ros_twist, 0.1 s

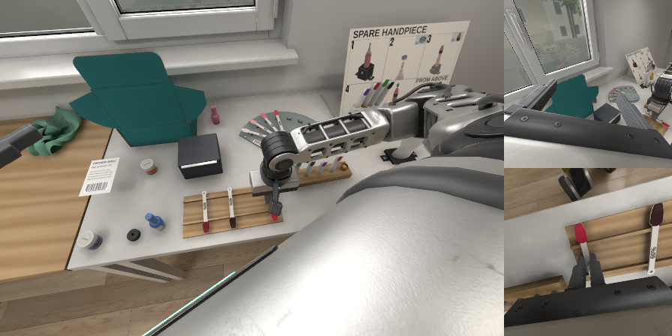R 269 -208 26, 0 0 -100, 40 92 0, 9. L 423 129 380, 54 -84 -7, -79 -48 -38, 110. Base. Head -33 56. Camera 100 -38 525, 47 -30 -83, -54 -84 0

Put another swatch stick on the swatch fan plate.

right_twist: {linear: {x: 0.024, y: -0.025, z: 0.184}, angular: {x: 0.01, y: -0.01, z: -0.79}}
right_gripper: {position: 0.000}
left_twist: {linear: {x: 0.000, y: 0.000, z: 0.000}, angular: {x: 0.00, y: 0.00, z: 0.00}}
left_gripper: {position: 0.110}
cmd_vel: {linear: {x: 0.000, y: 0.000}, angular: {z: 0.00}}
head: {pan: 0.00, tilt: 0.00}
